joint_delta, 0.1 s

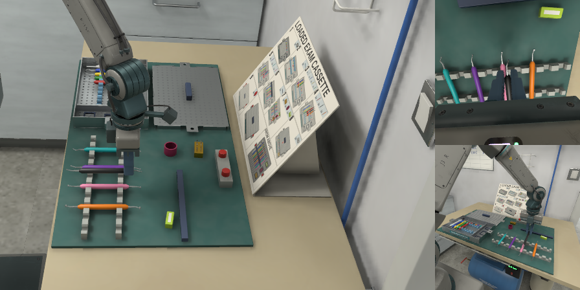R joints -4 35 -39 107 30 47 -49, 507 -211 90, 2 0 -100, -2 -100 0, 10. Torso joints 579. Base. Camera 492 -1229 949, 16 78 -61, 99 -12 10

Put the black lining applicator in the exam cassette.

R426471499547494473560490 B500500500
